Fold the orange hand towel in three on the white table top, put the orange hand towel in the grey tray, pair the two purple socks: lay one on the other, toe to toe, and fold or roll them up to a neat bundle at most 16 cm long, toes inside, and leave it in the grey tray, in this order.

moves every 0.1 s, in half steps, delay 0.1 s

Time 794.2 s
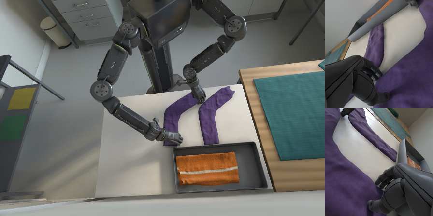C565 R485739309498600500600502496036t513515604i517563606m503563605r489564602l477565592e411658345 L521739369499600501447498585036t512485604i518436605m503436605r489436602l477434592e568655416

Rt500504500i500496500m500497500r500498500l500497500 Lt500497500i500503500m500503500r500503500l500502500
Rt500506500i500494500m500495500r500496500l500495500 Lt500495500i500505500m500505500r500505500l500504500
Ri500493500m500495500r500496500l500494500 Lr500505500l500504500
Rt500505500i500492500m500495500r500496500l500495500 Lt500495500i500505500m500505500r500506500l500504500
Rt500505500i500492499m500495500r500496500l500495500 Lt500495500i500505500m500505500r500506500l500505500
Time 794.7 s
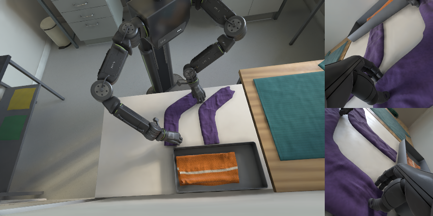C565 R485739309499600500600501495027t513519605i517559606m503559605r489560602l477560592e411658345 L521739369499600502447498585029t512483604i518441605m503441605r489441602l477438592e567655416

Ri500492499m500494500r500496500l500495500 Li500505500m500505500r500506500l500505500
Rt500505500i500493500m500494500r500496500l500495500 Lt501495500i500505500m500505500r500506500l500505500
Rt500505500i500495500m500494500r500496500l501495500 Lt501494500i500505500m500505500r500506500l500505500
Rt500505500i500494500m500494500r500496500l501495500 Li500505500m500505500r500506500l500505500
Rt500506500i500493500m500494500r500496500l500495500 Lt501493500i500505500m500505500r500506500l500505500
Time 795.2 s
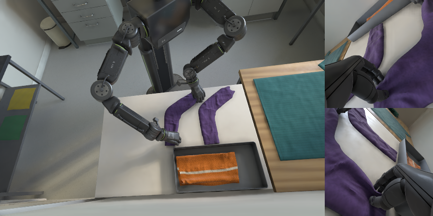C565 R485739309498600500600502495013t512523605i517549606m503550606r489554602l477552592e411658345 L521739369499600502447498585018t512480605i518448605m503449605r489450602l477446592e567655416

Rt500506500i500494500m500494500r500496500l500495500 Lt501493500i500505500m500505500r500506500l500506500
Rt500507499i500493498m500494499r500496500l500495500 Lt501493500i500506500m500505500r500506500l500506500
Rt500507499i500494498m500494499r500496500l500495500 Lt501492500i500506500m500505500r500506499l500506500
Rt501507500m500494500r500496500l500495500 Li500506499m500506499r500505499l500506500
Rt501507498i500497499m501499499r500492500l500494500 Lt501498499i500507498m500506499l500506500
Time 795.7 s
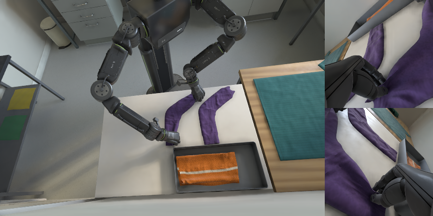C565 R485739309498600500600502495001t512528605i518542605m503542606r489548602l477545592e411658345 L521738369499600502447498585005t512474606i518456606m503456606r489460602l476455592e568654416

Rt502514495i499493497m501497497r500491500 Lm500506500
Rt502520493i499489496m501494497 Lt501489497i499503499m500501499
L502506502t502483495i499505498m500501498
R500502504i498490496 L502504502t502478493i499507497m501502497
R502496504 L504498502
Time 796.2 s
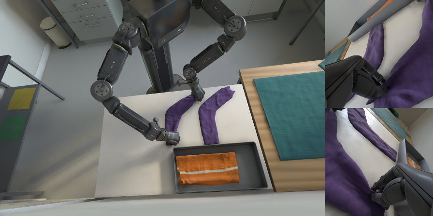C565 R485738309498600500600502495000t512529605i521540605m503542606r489539602l477539592e411658345 L521739369499600502447498585001t512472605i518459605m503458605r489462602l476460592e568655416

R502486504 L504486502
R504468502t502520493 L506468502m500504498
R508450502 L508450502
R510444504 L510446504e514462506
R510450504 L510452504e514460506
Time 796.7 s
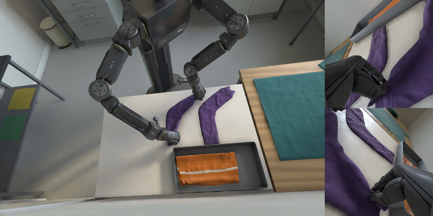C565 R486732309498600500600502496000t512530605i519540605m503542607r489538602l477539592e409655345 L523732368499600501447498585001t512471605i519458605m504457605r489462602l476460592e570650417

R506466504m501493496 L508468502
hold
R502494502
hold
hold
hold
